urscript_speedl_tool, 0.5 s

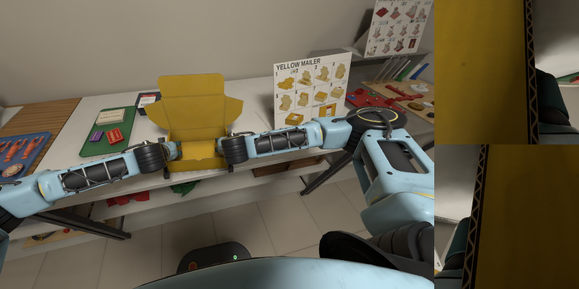R 40 466 392, -4 72 69, -100 1 -6, 10, tips 18 -14 130, 19 12 128, -19 8 129, -19 -13 130. L -188 466 366, -7 71 70, -99 3 -14, 7, tips 18 15 129, 19 -8 128, -19 -9 129, -19 13 129. Base. Head -10 50. Camera 504, 0 77 64, 100 0 0

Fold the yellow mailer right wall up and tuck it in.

speedl(in_tool([0.009, 0.000, 0.008, 0.00, 0.00, 0.00]), a=5) # right
rq_move(255) # right
set_thumb([0.000, 0.000, 0.000]) # right
set_index([0.000, 0.000, 0.000]) # right
set_middle([0.000, 0.000, 0.000]) # right
set_ring([0.000, 0.000, 0.000]) # right
speedl(in_tool([0.000, 0.000, 0.000, 0.00, 0.00, 0.00]), a=5) # left
rq_move(246) # left
set_thumb([0.000, 0.001, 0.002]) # left
set_index([0.000, 0.000, 0.000]) # left
set_middle([0.000, 0.000, 0.000]) # left
set_ring([0.000, 0.000, 0.000]) # left
set_base([0.000, 0.000, 0.000])
set_head([0.00, 0.00])
